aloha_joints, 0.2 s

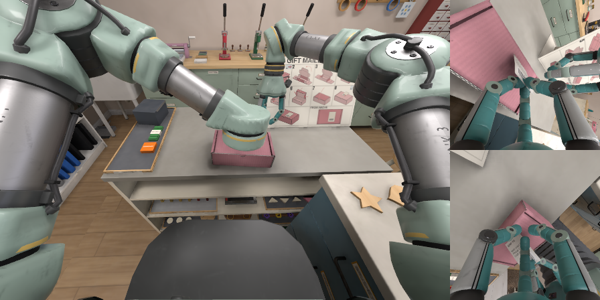R joints 112 16 -112 56 -100 123 -13, 575 -154 985, -21 -1 -98, -97 -12 21, 14, tips 0 -15 147, 13 8 147, -13 8 147. L joints 122 3 -111 120 -146 82 97, 500 -87 984, 73 -21 -65, 66 -6 75, 0, tips 0 8 145, 6 -4 144, -5 -3 143. Torso joints 261. Base. Head 0 45. Camera 108 -1 1299, 70 0 -71, 0 -100 0
[2.133, 0.054, -1.946, 2.089, -2.548, 1.436, 1.691, 0.00, 0.000, 0.008, 0.145, 0.006, -0.004, 0.144, -0.005, -0.003, 0.143, 1.953, 0.282, -1.961, 0.980, -1.742, 2.146, -0.232, 0.10, 0.000, -0.015, 0.147, 0.013, 0.008, 0.147, -0.013, 0.008, 0.147, 0.261, 0.000, 0.000, 0.000, -0.001, 0.785]

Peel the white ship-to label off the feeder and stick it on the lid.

[2.109, 0.010, -2.001, 2.155, -2.695, 1.512, 1.797, 0.00, 0.000, -0.004, 0.138, -0.009, 0.005, 0.134, 0.009, 0.006, 0.133, 1.951, 0.325, -1.884, 1.133, -1.757, 2.052, 0.042, 0.10, 0.000, -0.015, 0.147, 0.012, 0.007, 0.147, -0.013, 0.008, 0.147, 0.261, 0.000, 0.000, 0.000, -0.001, 0.785]
